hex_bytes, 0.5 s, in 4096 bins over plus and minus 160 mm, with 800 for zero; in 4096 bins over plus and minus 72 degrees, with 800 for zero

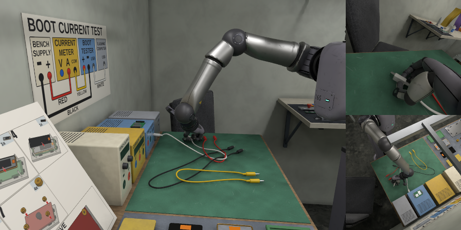R 65 379 1003, -27 88 40, 83 0 56, 1, tips 15 27 91, 16 45 92, 5 37 62, -8 34 56. Base. Camera 1200, 0 26 96, 100 1 0

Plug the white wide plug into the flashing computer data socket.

8EF7E76D88E1885796FE581A8767AF8177A57A28018017C38017FE7DB800800800
